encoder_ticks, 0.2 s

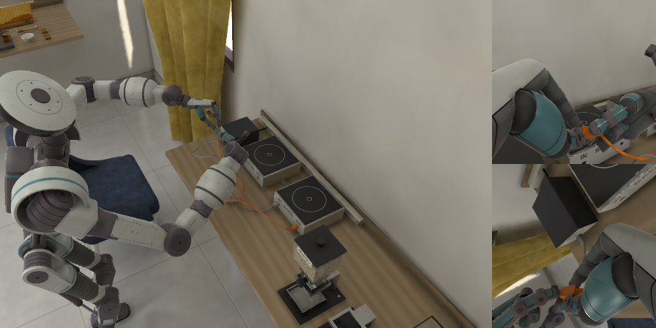R joints 64 5 -36 78 80 -71 95, 750 246 218, -33 94 9, 44 24 -86, 0, tips 21 44 152, 24 75 154, 9 55 83. L joints 58 69 -43 108 80 -22 29, 748 285 236, 29 -62 -73, -91 6 -41, 0, tips 22 -45 153, 24 -70 155, 9 -56 78. Torso joints 506. Base. Camera 328 -1290 1561, 24 67 -70, 94 -34 0
2780,2105,1638,2938,2954,1244,3126,0,21,44,152,24,75,154,9,55,83,2704,2831,1559,3279,2958,1797,2375,0,22,-45,153,24,-70,155,9,-56,78,506,0,0,2048

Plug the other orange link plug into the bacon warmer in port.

2780,2105,1638,2938,2954,1244,3125,0,25,74,139,30,44,141,9,54,79,2704,2832,1559,3280,2960,1798,2373,0,22,-45,153,24,-70,154,9,-56,78,506,0,0,2048
